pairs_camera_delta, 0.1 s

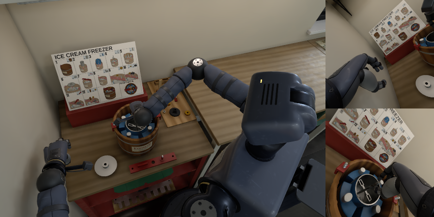R -132 40 1037, -5 47 88, -29 -85 44, 9, tips 15 30 125, 15 64 126, 7 44 74, -10 40 66, -21 39 59. L -369 173 815, -17 33 93, 29 92 -27, 32, tips 14 -24 124, 24 -70 125, 6 -71 125, -10 -40 66, -21 -39 60. Base. Camera 1063, 6 -62 -78

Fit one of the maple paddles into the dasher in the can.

R: position x=+5 y=-26 z=-13 rotation rx=-0.2 ry=-0.1 rz=+0.1 grip=-3 thumb thumb_x=+0 thumb_y=+3 thumb_z=+0 index index_x=+0 index_y=-4 index_z=-1 middle middle_x=+0 middle_y=+0 middle_z=+0 ring ring_x=+0 ring_y=+0 ring_z=+0 little little_x=+1 little_y=+0 little_z=+1 | L: position x=+0 y=+0 z=+0 grip=-1 thumb thumb_x=+0 thumb_y=+0 thumb_z=+0 index index_x=+0 index_y=-1 index_z=+0 middle middle_x=+0 middle_y=+0 middle_z=+0 ring ring_x=+0 ring_y=+0 ring_z=+0 little little_x=-1 little_y=+0 little_z=-1 | base forward=+0 left=+0 turn_left=+0.0
